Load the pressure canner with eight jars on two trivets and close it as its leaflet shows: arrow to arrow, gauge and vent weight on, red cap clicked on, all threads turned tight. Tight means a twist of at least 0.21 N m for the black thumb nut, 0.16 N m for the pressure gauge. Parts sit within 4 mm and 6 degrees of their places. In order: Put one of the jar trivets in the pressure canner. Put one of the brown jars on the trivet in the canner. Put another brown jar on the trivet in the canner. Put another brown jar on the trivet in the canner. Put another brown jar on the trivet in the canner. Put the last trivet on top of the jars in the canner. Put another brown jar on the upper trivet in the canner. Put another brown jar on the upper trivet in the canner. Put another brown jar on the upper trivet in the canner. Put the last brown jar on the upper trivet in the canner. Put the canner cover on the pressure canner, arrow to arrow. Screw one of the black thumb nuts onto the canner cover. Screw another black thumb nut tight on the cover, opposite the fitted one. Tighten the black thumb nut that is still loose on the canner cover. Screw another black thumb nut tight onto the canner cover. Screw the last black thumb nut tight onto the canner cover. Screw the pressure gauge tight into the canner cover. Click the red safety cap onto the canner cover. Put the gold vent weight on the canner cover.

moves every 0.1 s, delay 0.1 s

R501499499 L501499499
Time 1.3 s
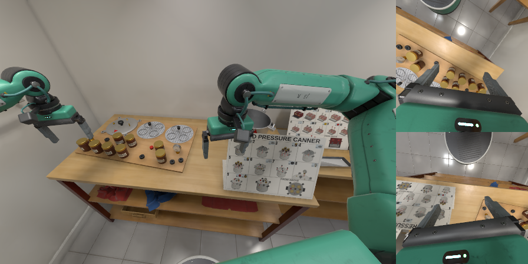C539 R521578322500600500402500481110e612537330 L379585345500600500402500481110e346542259 E489540

B501500497
B502500490
B505501480
B508502469
B510502459
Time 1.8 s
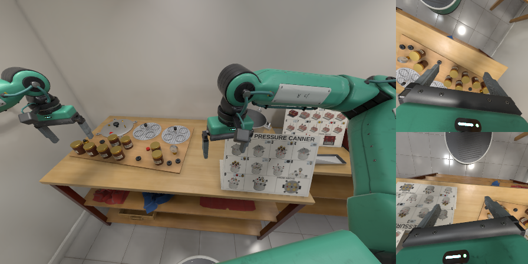C539 R521578322500600500402500481110e611537332 L379585345500600500402500481110e346542257 E489540

B512502451
B514502443
B516502435
B517502429
B518503424
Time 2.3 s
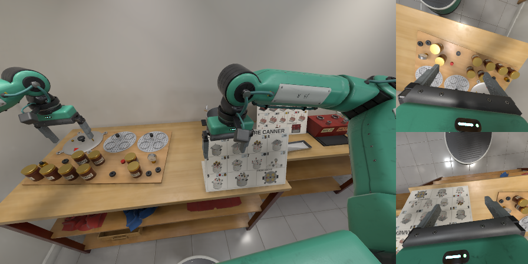C539 R521578322500600500402500481110e612537330 L380585345500600500402500481110e346542259 E489540

B519503421
B520503418
B520502417
B520502418
B519503421
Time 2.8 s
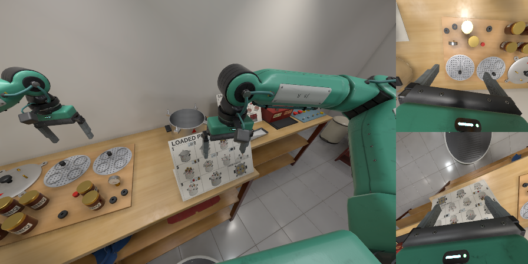C539 R521578321500600500402500481110e612537330 L380585345500600500402500481110e346542259 E489540

B519503423
B517502429
B516502434
B514502442
B512502449
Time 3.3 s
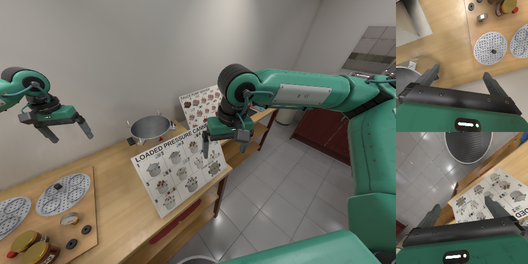C539 R521578321500600500402500481110e612537330 L379585345500600500402500481110e346542259 E489540

B510502459
B508502468
B505501478
B503500488
hold
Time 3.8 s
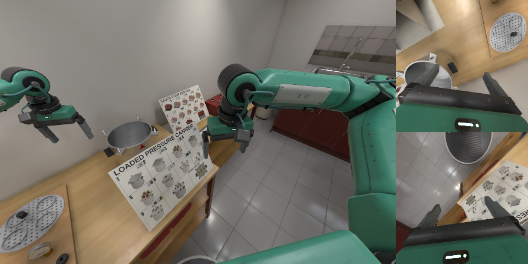C539 R521578321500600500402500481110e612537330 L379585345500600500402500481110e346542259 E489540

hold
hold
E503500
E518500
E545501
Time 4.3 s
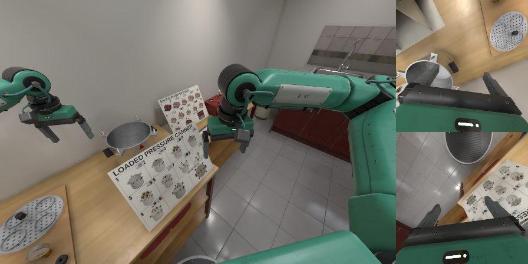C539 R524578321500600500401500484110e616537326 L384585349500600500401500484110e347542265 E491540

E579502
E610503
E634503
E647503
E649503
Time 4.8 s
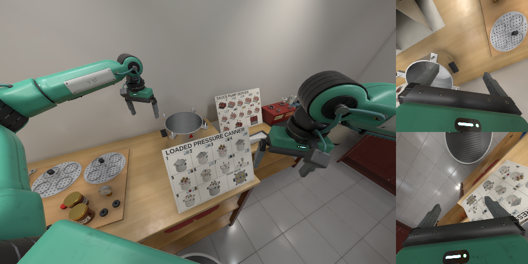C540 R572578290500600500411500545110e649536241 L475585395500600500411500545110e396542348 E527541

E638503
E616503
E583502
E548501
hold
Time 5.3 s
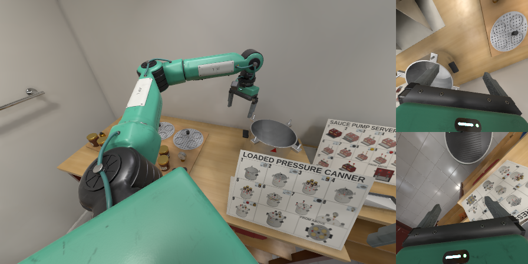C541 R591578248500600500444500583110e635536167 L558585387500600500444500583110e466542384 E556541

hold
hold
hold
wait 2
L495502501500498500460
L490506504500495500460
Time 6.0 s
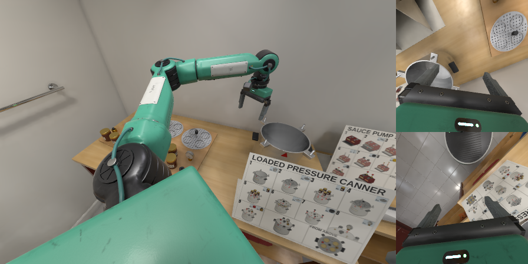C541 R592578246500600500445500584110e634536165 L560585386500600500444500583104e467542385 E557541

L481512508499490501460
L474518512499485502466
L467524516499481502500
L462527519499478501500
L460529520498477501500
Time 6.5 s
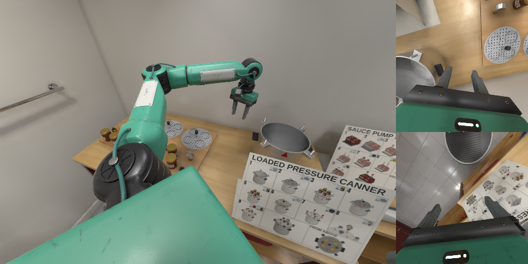C541 R592578246500600500445500584110e634536165 L545596394498600498423500564048e454548384 E557541

L460529520498477501500
L461528520498477501500
L461528519498478501500
L461529519498478501500
L461528519498477501500
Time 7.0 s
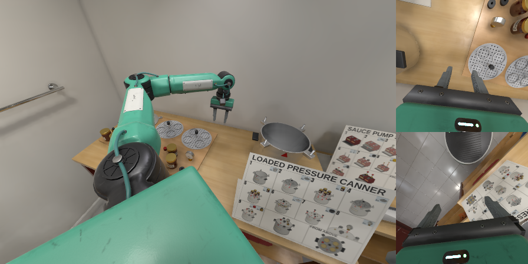C541 R592577246500600500445500584110e634536165 L525612405498600493404500527048e437555380 E557541

L462528519498477501500
L462528519498477500500
L462528520498478500500
L462528519498478500500
L466526517498480500500
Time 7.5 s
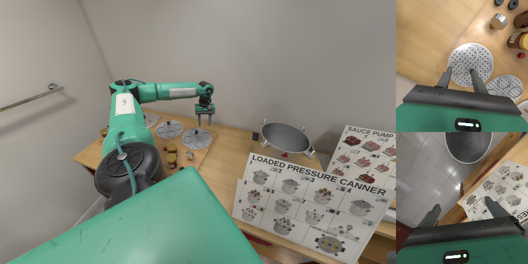C541 R592577246500600500445500584110e634536165 L504628415501599488401500486048e424558375 E557541

L472522514499483499500
L483517508499488499500
L492512503499492500500
L498506500
L500501499
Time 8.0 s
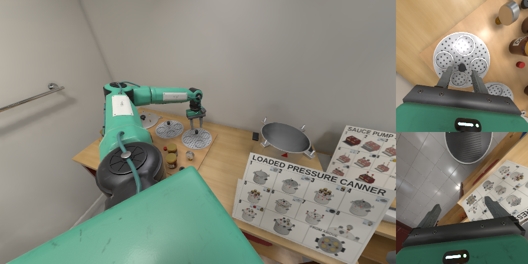C541 R592578246500600500445500584110e634536165 L496637420505599486406500466048e421559373 E557541

hold
hold
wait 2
L500498498
L501497497
hold
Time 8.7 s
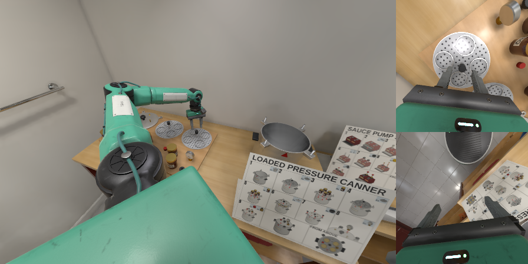C541 R592578246500600500445500584110e634536165 L496636419504599487406500466048e421559373 E557541

hold
L499499499
hold
L499501499
L500506499
L499512498
L499518498
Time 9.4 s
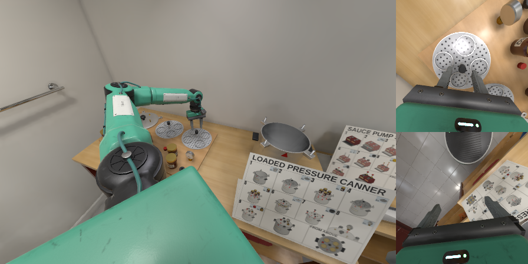C541 R592577246500600500445500584110e634536165 L496639419504599486406500466048e422559374 E557541

L499520499
L499517499
L499510499
hold
L500499498
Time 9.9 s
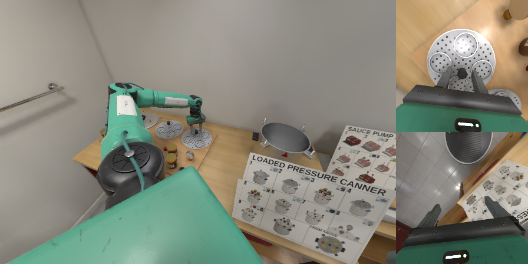C541 R592578246500600500445500584110e634536165 L496647419504599487406500466048e423560374 E557541

L500498498501500499460
L500498499501500499460
L499499499500500500462
hold
hold
hold
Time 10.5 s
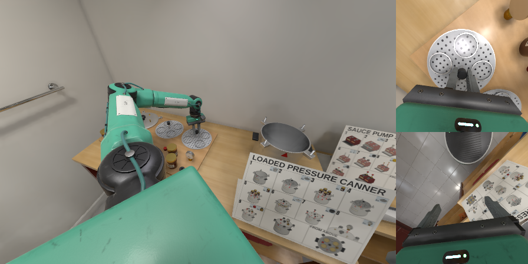C541 R592578246500600500445500584110e634536165 L496647419505599487406500467021e423560374 E557541

L500493499
L501486498
L506474497
L513463494
L523459490
L532459487500499500500
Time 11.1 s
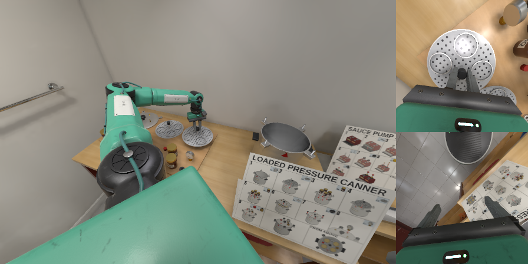C541 R592577246500600500445500584110e634536164 L500636418505599487406500466021e423559374 E557541

Re500500501 L537461485e519493510
L538461485500499500500
L538460485501499499500
L536462485
L537461485500499500500
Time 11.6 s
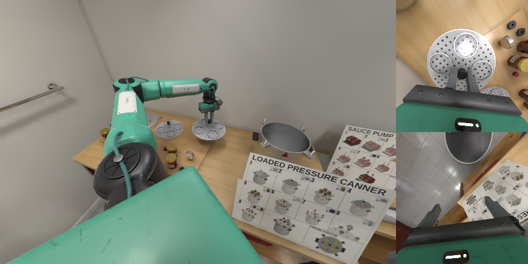C541 R592577246500600500445500584110e634536164 L521614410505599487407501464021e433555379 E557541

L538461485
L539464484500499500500
L541466483500499499500e535485508
L543470482500499499500
L544473482
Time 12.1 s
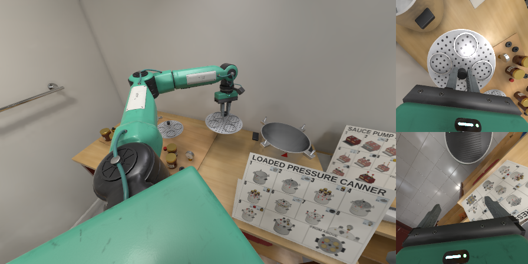C541 R592577246500600500445500584110e634536164 L540598403505599487407500463021e450548383 E557541

L546479482500499500500
L549483481500498500500
L549488480
L550491480
L550495480501499499500e549491496
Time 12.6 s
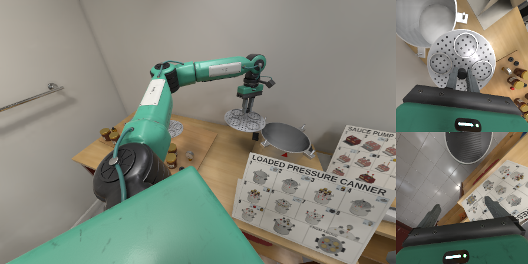C541 R592577246500600500445500584110e634536165 L569589394506599487408500460021e474543385 E557541

L550498480e548491493
L550499480500499499500
L550499480500499500500
L550498480500499500500
L549500480500499499500
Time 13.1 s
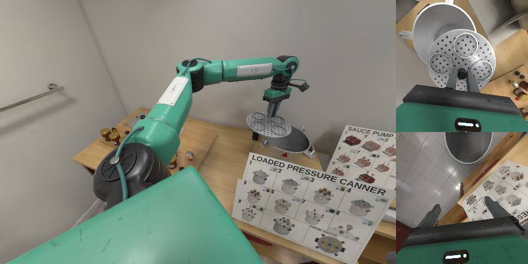C541 R591577246500600500445500584110e634536165 L593589385506599487409500459021e500541379 E557541

L542506483500499499500
L532511487501499499500
L517513493
L506511497500499500500
L499505500
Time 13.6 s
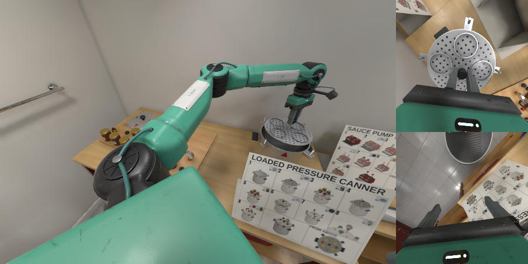C541 R591578246500600500445500584110e633536165 L610595379507599487410501457021e514544374 E557541

hold
hold
hold
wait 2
L498498500
hold
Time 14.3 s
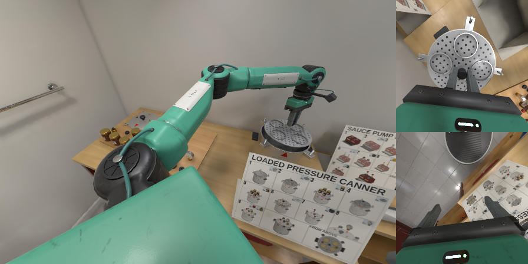C541 R591577246500600500445500584110e633536165 L610596379507599487410500457021e514544374 E557541

L498498499
hold
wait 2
L498503499
L498510499500501499500
L498521499
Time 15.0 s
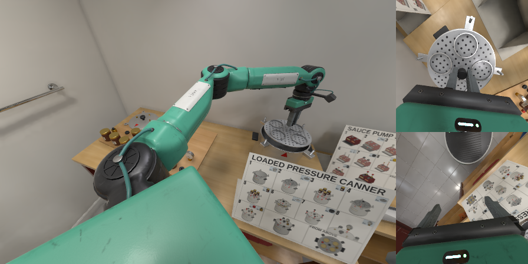C541 R591577246500600500445500584110e633536165 L610598379507599487410500457021e513545375 E557541

L499529500
L499537500
L499541499e505518499
L499543499e506518498
L499541499
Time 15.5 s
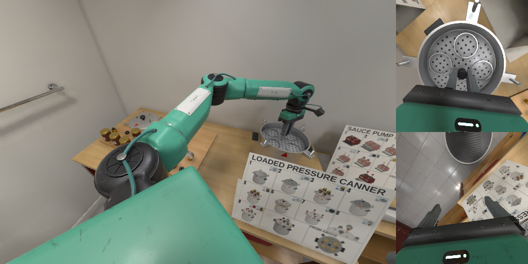C541 R591578246500600500445500584110e633536165 L610617379507599487409501458021e514554375 E557541

L498542499
L499542499
L499539499
L499534499
L499525499
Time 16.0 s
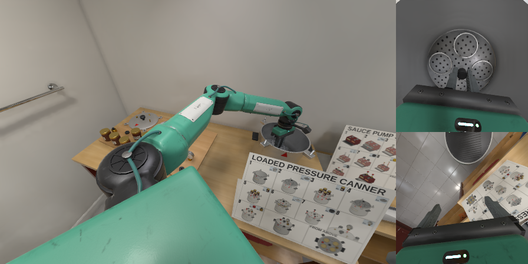C541 R591577246500600500445500584110e633536165 L610639379507599487409501458021e516565374 E557541

L499517499
L499510499
L498508499500500500527
L499504499
hold
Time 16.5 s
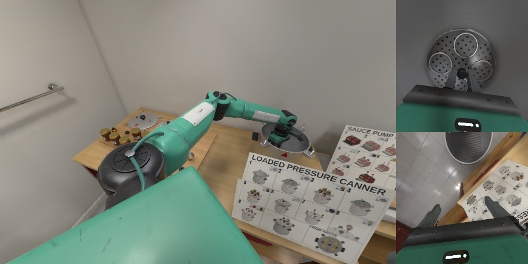C541 R591577246500600500445500584110e633536165 L610648379507599487409501458046e517569373 E557541

hold
hold
hold
L499493499
L499484499
L499470499
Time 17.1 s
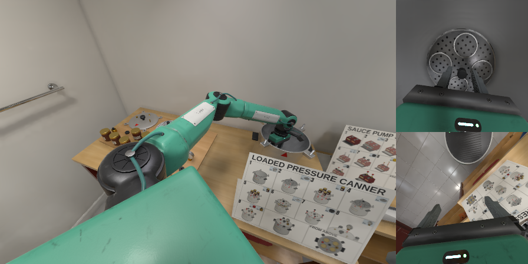C541 R591577246500600500445500584110e633536165 L610645379507599487409501458048e516567373 E557541

L498458499
L498449500
Re500500501 L499444500e499472501
L499441499
L495441499
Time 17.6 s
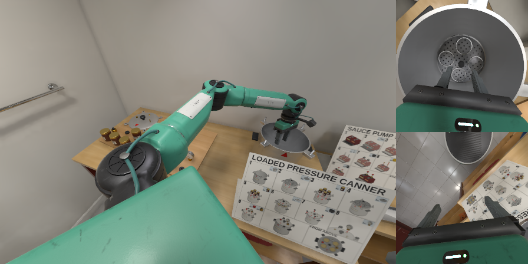C541 R591578246500600500445500584110e633536165 L610619379507599487409501458048e513554375 E557541

L484447498
L471455497499500500528
L456471496
L446484495498500500500
L441493494498500500500
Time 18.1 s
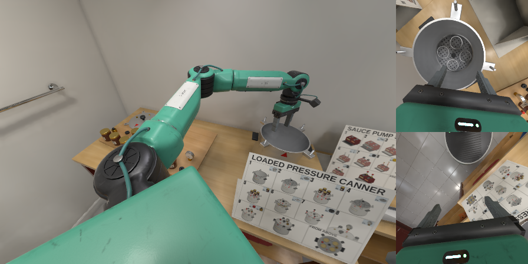C541 R591578246500600500445500584110e633536165 L593600377508599486410501457076e495546382 E557541

L441498493498500499500e445500511
L441501493498500499500
L442502493498500500500
L442504493498500500500
L442507494498500500500
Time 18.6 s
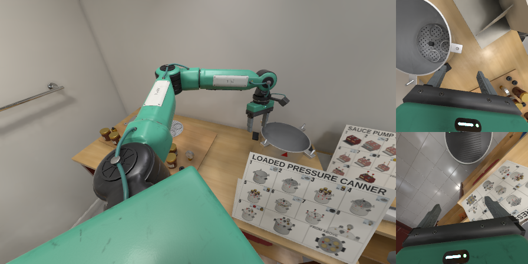C541 R592577246500600500445500584110e634535165 L563600374510598484410502457076e464547385 E557541

L442509494498500500500
L442511493497501500500e445509491
L443514493
L444516493498500500500
L445518493498500500500
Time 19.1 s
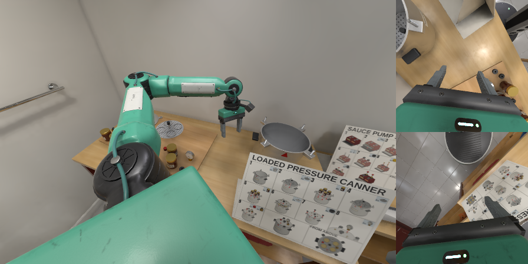C541 R592577246500600500445500584110e634536165 L530608370511597480409501458076e434554379 E557541

L446518494498500500500
L445519494498500500500
L446518493498500500500
L446518493498500500500
L446518494e456508463
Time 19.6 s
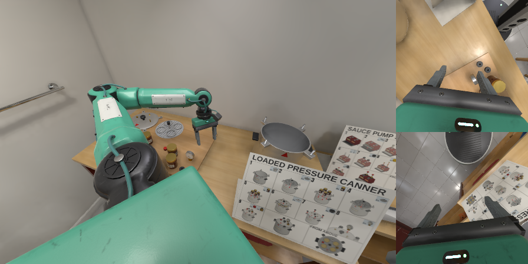C541 R592577246500600500445500584110e634536165 L504617368512596477409501457076e407560364 E557541

L446518494499500500500e456509459
L447518493498501499500e460508457
L446518493e463504455
L447517494498500500500e467502455
L451516494e474501459
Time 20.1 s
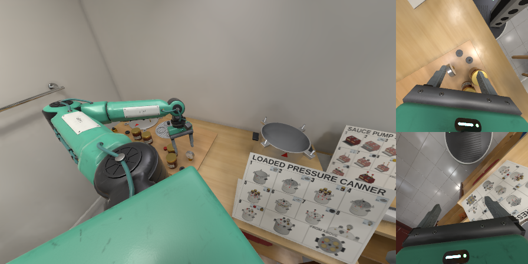C541 R592578246500600500445500584110e634536165 L476628365513596474409501458076e386563340 E557541

L458516495499500500500e480500465
L472514496499500500500
L487511498
L496507499
hold
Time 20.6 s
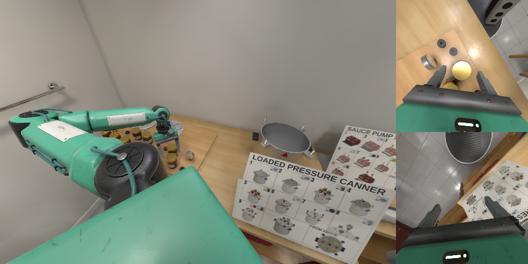C541 R592577247500600500445500584110e634536165 L463635363513595472409500458076e380563329 E557541

hold
hold
hold
hold
L501499499
hold
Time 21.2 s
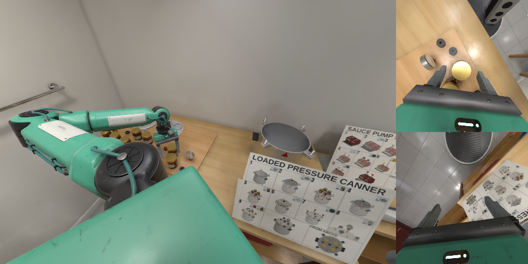C541 R592577247500600500445500584110e634536165 L463635363513595472409500458076e380563329 E557541

hold
hold
L500502499
L500507499
L500513498
L500517498e502503504
